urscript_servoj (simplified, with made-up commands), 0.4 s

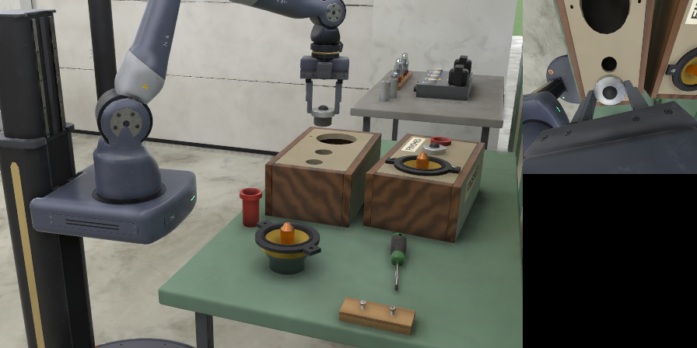R joints -32 30 77 0 74 115, 454 251 246, 0 -1 -100, 99 13 0, 54. Torso joints 465. Base. Camera 673 -1136 575, -24 91 -33, 97 26 0
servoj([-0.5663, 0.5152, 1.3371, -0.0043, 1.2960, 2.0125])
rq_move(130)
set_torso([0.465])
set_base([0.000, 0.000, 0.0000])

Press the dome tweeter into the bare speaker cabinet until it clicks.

servoj([-0.6001, 0.6098, 1.3934, -0.0035, 1.1384, 2.0159])
rq_move(152)
